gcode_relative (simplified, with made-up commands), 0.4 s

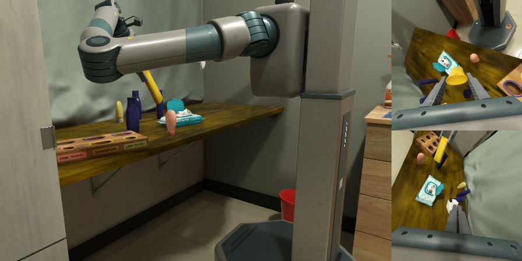R 537 -193 1069, 53 57 -63, 81 -14 57, 3. L 511 255 998, -1 -58 -81, -54 69 -49, 63. Base. Camera -358 1064 1025, 59 -78 -22, -80 -61 -1

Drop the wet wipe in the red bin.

T1 G91 G1 X-39.7 Y-108.1 Z-14.3 A-9.2 B4.8 C-0.8 S6.1
T2 G91 G1 X-31.8 Y114.2 Z-17.3 A13.9 B-4.1 C-20.4 S51.6
